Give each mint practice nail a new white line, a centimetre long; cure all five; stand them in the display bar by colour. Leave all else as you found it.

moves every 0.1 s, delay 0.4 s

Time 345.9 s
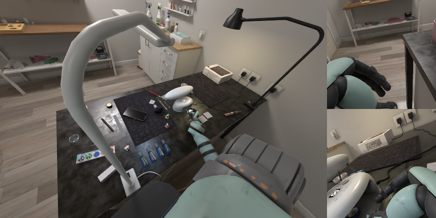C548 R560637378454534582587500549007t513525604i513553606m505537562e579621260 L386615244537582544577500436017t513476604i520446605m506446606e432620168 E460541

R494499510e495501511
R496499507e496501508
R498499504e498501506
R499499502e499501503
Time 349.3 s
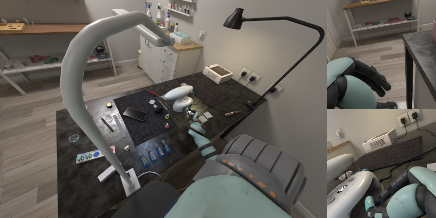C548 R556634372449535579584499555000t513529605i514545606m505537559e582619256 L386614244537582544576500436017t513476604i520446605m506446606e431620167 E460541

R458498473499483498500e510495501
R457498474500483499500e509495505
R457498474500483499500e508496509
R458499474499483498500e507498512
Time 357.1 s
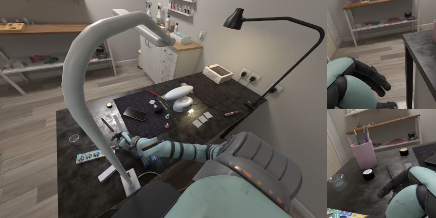C548 R456631308418551474469500595023t512515604i513565605m505537562e573618292 L386614244537582544576500436017t513476604i520446605m506446606e432620167 E460541

R543499524500516501500
R543499525500515501500
R543499525501516501500
R543499524501516501500e512494475
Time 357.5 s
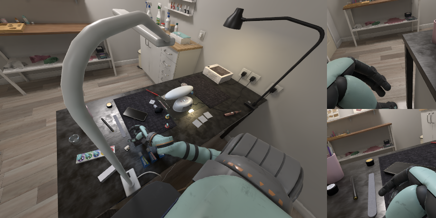C548 R474629320414550492491499600028t512511604i513568605m505537562e586615283 L386614244537582544576500436017t513476604i520446605m506446606e432620167 E460541

R543499524501516501500e511494479
R543498525501516501500
R543499525501516501500
R543499525501516501500e503498484
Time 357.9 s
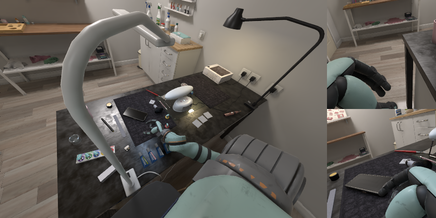C548 R493628331414549512514499599028t512511604i513568605m505537562e595611272 L386615244537582544576500436017t513476604i520446605m506446606e432620167 E460541

R543499525501516501500
R543499525501516501500
R543498525500516501500e498501492
R543498525500516501500e498501496
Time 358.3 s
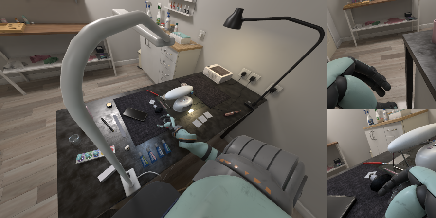C548 R512628343418548532536499593028t512511604i513568605m505537562e599608263 L386614244537582544576500436017t513476604i520446605m506446606e431620167 E460541

R543499525501516501500e496503498
R542500525501516501500
R542502525500516501500
R541504525500515501500e492507505
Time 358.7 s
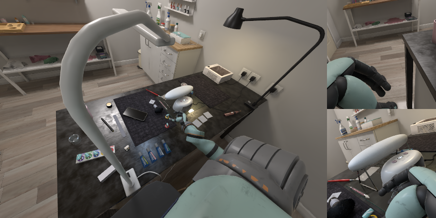C548 R531627355427546550556499583028t512511604i513568605m505537562e600607259 L386614244537582544576500436017t513476604i520446605m506446606e431620167 E460541

R535506523501514501500e491507508
R528507521501512500500
R513504518500507500500
R499501515
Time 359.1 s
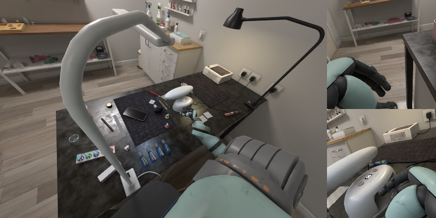C548 R550628367439545566573500568028t512511604i513568605m505537562e598609259 L386614244537582544576500436017t513476604i520446605m506446606e431620167 E460541

R492499515
R489499516500501500500
R488498517
R488498517e491504520
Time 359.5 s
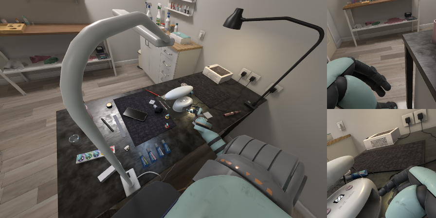C548 R561631377450544574583500556028t512511604i513568605m505537562e595612264 L386615244537582544577500436017t513476604i520446605m506446606e431620167 E460541

R489499517e492502520
R489498516e491502518
R491498512
R495499507
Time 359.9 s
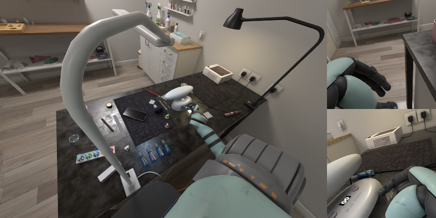C548 R557631384451544575583500555029t512511604i513568605m505537562e590614271 L386615244537582544577500436017t513476604i520446605m506446606e432620167 E460541

R501498499
R506497491
R511494483
R513492480
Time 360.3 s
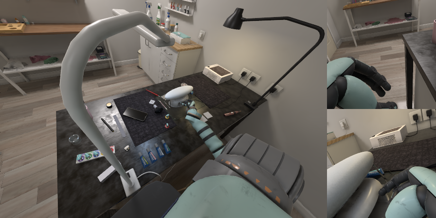C548 R552631391451544575583500555029t512511604i513568605m505537562e587615279 L386614244537582544577500436017t513476604i520446605m506446606e432620167 E460541

R508494487
hold
hold
hold
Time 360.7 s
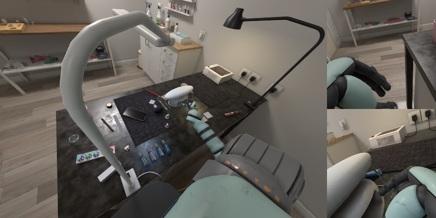C548 R555630388451544575584500555029t512511604i513568605m505537562e589615275 L386614244537582544576500436017t513476604i520446605m506446606e432620167 E460541

hold
Rt500498501i499503501
Rt500491501i499510501
Rt500484500i500516500
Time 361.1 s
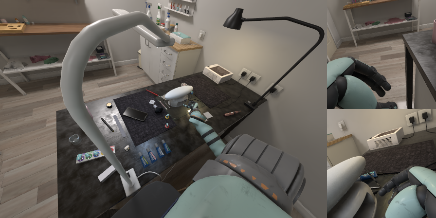C548 R556629385451544575583500555029t512511604i513568605m505537562e590614273 L386615244537582544577500436017t513476604i520446605m506446606e432620167 E460541

Rt501482498i501516498
Ri501510498
hold
Rt500497499i500502499
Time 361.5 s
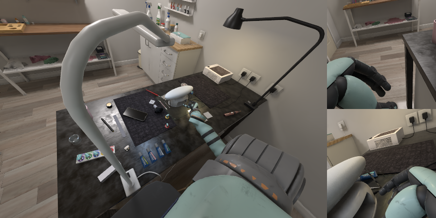C548 R556629385451544575583500555031t512509605i512570606m505537562e590614273 L386614244537582544576500436017t513476604i520446605m506446606e432620167 E460541

hold
hold
hold
hold
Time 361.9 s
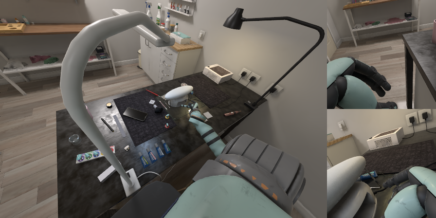C548 R556629385451544575583500555059t513491603i513588604m505537562e590614272 L386615244537582544576500436017t513476604i520446605m506446606e432620167 E460541

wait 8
R496500494499493498500t500509500i500495499e515490501
R491501489498486496500t500513496i500489492e526481501
R489502487497484495500t500516490i500488490e527479502
R488502487497484495500t500513488i500490488e525477504
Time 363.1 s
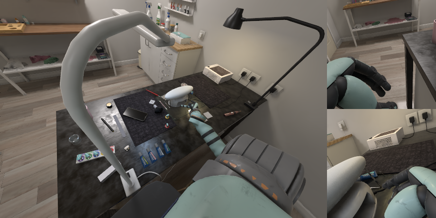C548 R556629385451544575583500555059t513489603i513586605m505537562e590614272 L386615244537582544576500436017t513476604i520446605m506446606e432620167 E460541

R488502487497483495500t500511491i500490493
R488501487497483495500t501511495i501490496
R488502486497483495500t501509498i501491499
R488501487497483495500t501510500
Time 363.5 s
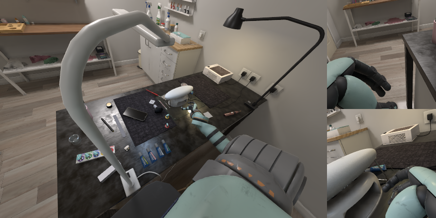C548 R552630380441550563572497570037t513505597i513573597m505537562e598608273 L386614244537582544576500436017t513476604i520446605m506446606e431620167 E460541

R488501487497484495500i501495500
R488502487497484495500t499498500i500499499
R488502487497483496500i500498499m500500498
R488502487497483496500t500499499i500498500m500500501
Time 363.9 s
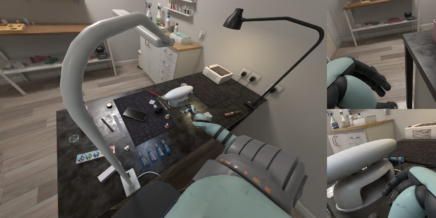C548 R546632374431557545552495586018t514518590i514561592m505537562e608598276 L386615244537582544577500436017t513476604i520446605m506446606e432620167 E460541

R488501488497484495500t501503500m500500501
R487501488497484495500t501504500m500500501
R488501488497485495500t500501500i500498500m500500499
R490501490497487496500t500501499m500500498
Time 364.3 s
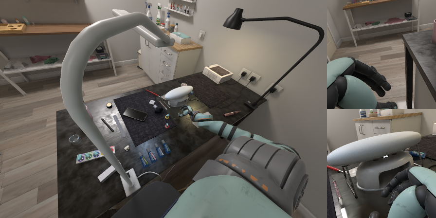C548 R540634368427564524529496596016t513518591i514558591m505537561e614586283 L386615244537582544577500436017t513476604i520446605m506446606e431620167 E460541

R495500494498492498500t500499500i500499500m499500500
Rt500501500i500499500m500500499
Ri500501500m500500501
R500498499
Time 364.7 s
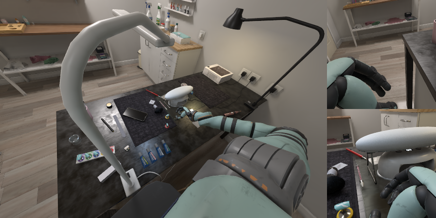C548 R535636362429570505506499600012t514522591i514555591m505537562e615575293 L386615244537582544577500436017t513476604i520446605m506446606e431620167 E460541

hold
hold
R500498499
R499498499
hold
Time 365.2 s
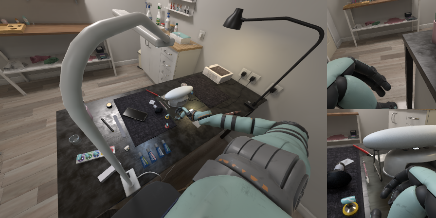C548 R534636362429571501502501600011t514523590i515556591m505536562e615571296 L386615244537582544577500436017t513476604i520446605m506446606e432620167 E460541

R500498499
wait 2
R492504499501500500500
R484509499
R480510499e490515509
R481509499e489514510
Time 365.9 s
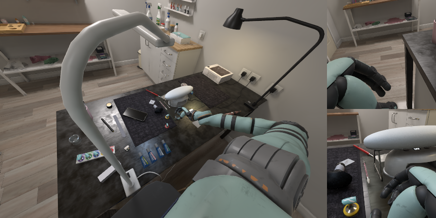C548 R534636362429571501502501600011t514523590i515556591m505536562e615571296 L386615244537582544576500436017t513476604i520446605m506446606e432620167 E460541

R484506500e491513506
R487502500
R491500499
R494499499
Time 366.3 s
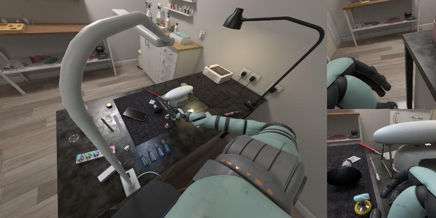C548 R527640361429571501502500600011t514523590i515556591m505536562e612577298 L386614244537582544576500436017t513476604i520446605m506446606e431620167 E460541

hold
hold
hold
Rt500505500i500495500
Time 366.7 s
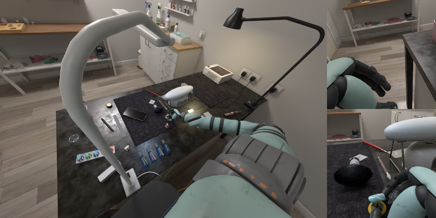C548 R522641362429571501502500600011t514523590i515556591m505536562e609581300 L386614244537582544576500436017t513476604i520446605m506446606e431620167 E460541

hold
Ri501495500
Ri501495500
Ri501495500
Rt500501500i500495500
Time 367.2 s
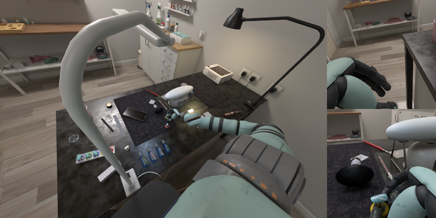C548 R521641362429571501502500600007t514525590i515554592m505536562e608581300 L386614244537582544576500436017t513476604i520446605m506446606e431620167 E460541

Rt500503500i500495500
Rt500504500i500497500
Rt500504500i500500499
Rt500500499i500498499
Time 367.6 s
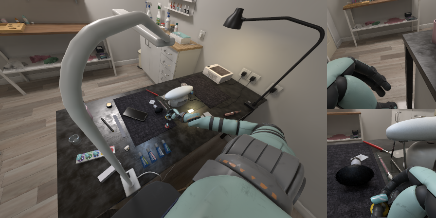C548 R521641362429571501502500600001t514528590i516548592m505536562e608581300 L386614244537582544576500436017t513476604i520446605m506446606e432620167 E460541

Rt500500499i501496498m500500499
R500499499m500500498
Rm500500497
Ri500498499
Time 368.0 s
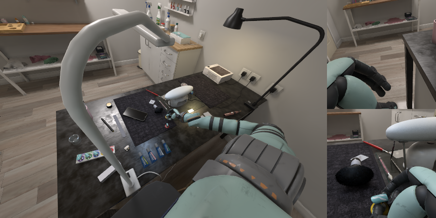C548 R521641362429571501502500600000t515530591i515547592m505536562e608581300 L386614244537582544576500436017t513476604i520446605m506446606e431620167 E460541

hold
hold
R498489497500499500500
R494479494
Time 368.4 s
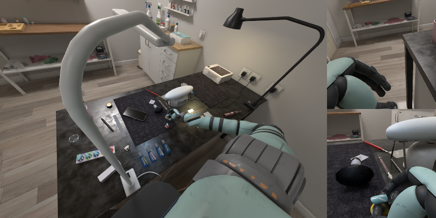C548 R521641362429571501502500600000t515529590i516545592m505537560e608581300 L386614244537582544576500436017t513476604i520446605m506446606e431620167 E460541

R483475486501497500500
R472475477501494500500
R465480472500492500500
R461487469500492500500e487507514
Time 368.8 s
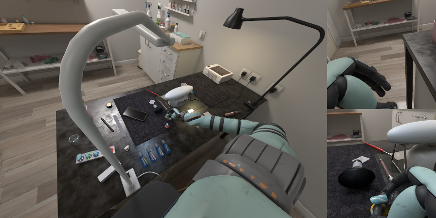C548 R521638361429571501501500600000t515529590i516545592m505536559e609580301 L386614244537582544576500436017t513476604i520446605m506446606e431620167 E460541

R460493468500492500500
R460496467499492500500
R460497467499491500500
R459497467500491500500
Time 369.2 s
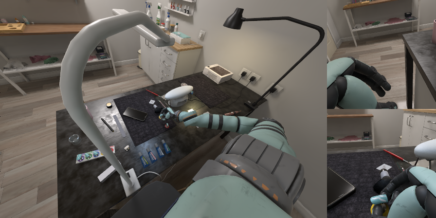C548 R508630351430571495492499600000t515529590i516545592m505536559e608578304 L386614244537582544577500436017t513476604i520446605m506446606e431620167 E460541

R459498467500491501500e471526508
R460498467500491501500e468524508
R460499467500492500500e465525506
R460500467500492500500
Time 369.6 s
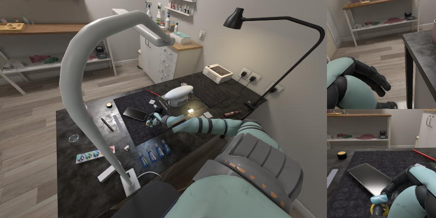C548 R490629336431571486480500598000t515529590i516545592m505536559e599587308 L386614244537582544576500436017t513476604i520446605m506446606e432620167 E460541

R460502468500492500500
R461505468499492500500
R466510472499493500500e466516498
R472514477500494500500
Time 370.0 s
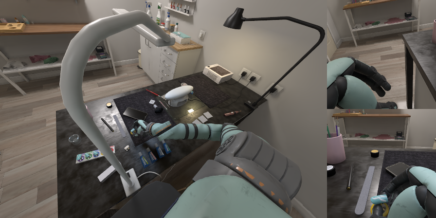C548 R472629321433571478468499595000t515529590i516545592m505536559e585599311 L386614244537582544577500436017t513476604i520446605m506446606e432620167 E460541

R480514484500495500500
R488510490
R495504495500499501500
hold
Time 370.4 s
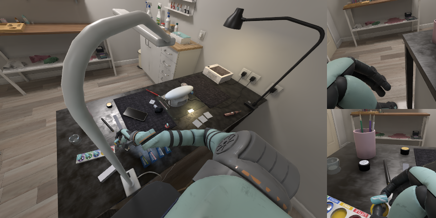C548 R455633308436571471458500591000t515529590i516545592m505536559e568609310 L386614244537582544577500436017t513476604i520446605m506446606e432620167 E460541

hold
hold
hold
Rt500503499i500499500m500500499
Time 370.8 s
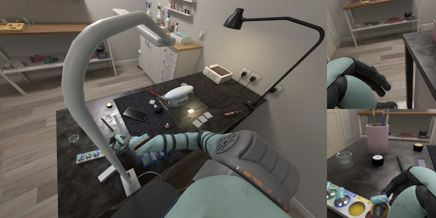C548 R450637304437571468454499589000t515529590i516545592m505536559e562613308 L386614244537582544577500436017t513476604i520446605m506446606e432620167 E460541

R502499500
hold
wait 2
R493499496503500494500
R485499491505500488500
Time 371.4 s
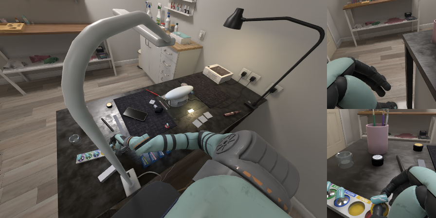C548 R450637304437571468454499589000t514529590i516545592m505537558e563612308 L386614244537582544576500436017t513476604i520446605m506446606e432620167 E460541

R482499490506500487500
R484500491506500489500e467503499
R490502493504500492500
R495503496502500495500
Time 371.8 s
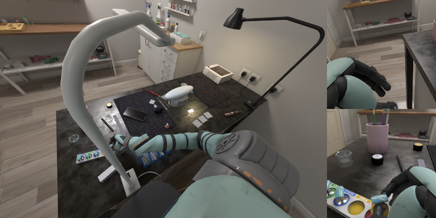C548 R450638304438572469455499589000t514530590i516545592m505536558e560613308 L386614244537582544576500436017t513476604i520446605m506446606e432620167 E460541

R499503498
R500503499
R499502499
R498500499
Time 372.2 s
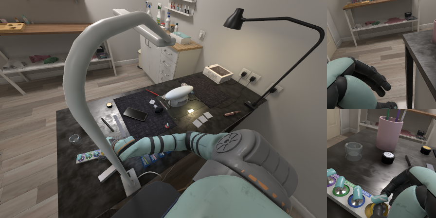C548 R443639300452584476454500589000t514530590i516545592m505536558e547615307 L386615244537582544577500436017t513476604i520446605m506446606e432620167 E460541

R498498499499500502500
R499498498497500506500
R501500499495500510500
R503501500494500512500
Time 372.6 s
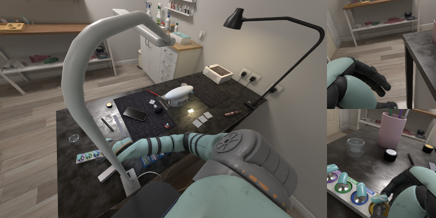C548 R442641300454586476454500589000t514530590i516545592m505536558e545615306 L386614244537582544576500436017t513476604i520446605m506446606e432620167 E460541

R503502501494500511500
R503501501496500509500e512499501
R502501501498500506500
R502500500
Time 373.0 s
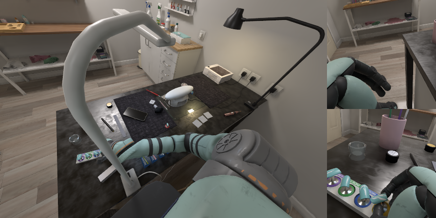C548 R441641299447580473454500589000t514530590i516545592m505536558e548615306 L386614244537582544576500436017t513476604i520446605m506446606e432620167 E460541

hold
R501499500
hold
hold
